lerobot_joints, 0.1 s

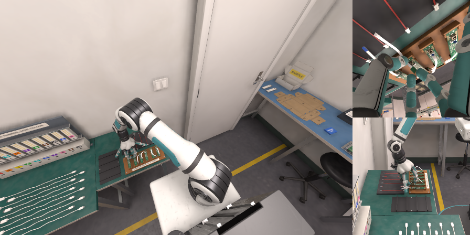R joints -31 63 81 14 58 -160, 476 307 844, -41 0 -91, -91 -1 41, 23, tips 0 -23 149, 113 -37 129, 10 14 147, -11 15 147, -113 -36 129. Torso joints 790. Base. Camera 13 159 1731, 58 -26 -77, -40 -92 0
{"j1.pos": -30.6, "j2.pos": 63.3, "j3.pos": 80.9, "j4.pos": 14.1, "j5.pos": 57.6, "j6.pos": -159.6, "grip.pos": 15, "thumb_x.pos": 0.0, "thumb_y.pos": -22.9, "thumb_z.pos": 148.5, "index_x.pos": 113.3, "index_y.pos": -36.8, "index_z.pos": 128.8, "middle_x.pos": 10.5, "middle_y.pos": 14.1, "middle_z.pos": 146.8, "ring_x.pos": -10.7, "ring_y.pos": 14.5, "ring_z.pos": 146.8, "little_x.pos": -112.5, "little_y.pos": -36.5, "little_z.pos": 129.4, "t1.pos": 790.0, "forward.pos": 0.0, "left.pos": 0.0, "turn_left.pos": 0.0}

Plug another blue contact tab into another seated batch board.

{"j1.pos": -30.6, "j2.pos": 63.6, "j3.pos": 80.8, "j4.pos": 14.1, "j5.pos": 57.5, "j6.pos": -159.7, "grip.pos": 14, "thumb_x.pos": 0.0, "thumb_y.pos": -20.4, "thumb_z.pos": 147.8, "index_x.pos": 112.7, "index_y.pos": -36.5, "index_z.pos": 128.9, "middle_x.pos": 10.2, "middle_y.pos": 13.7, "middle_z.pos": 146.5, "ring_x.pos": -10.7, "ring_y.pos": 14.4, "ring_z.pos": 146.8, "little_x.pos": -112.8, "little_y.pos": -36.4, "little_z.pos": 129.2, "t1.pos": 790.0, "forward.pos": -0.1, "left.pos": -0.2, "turn_left.pos": 0.0}
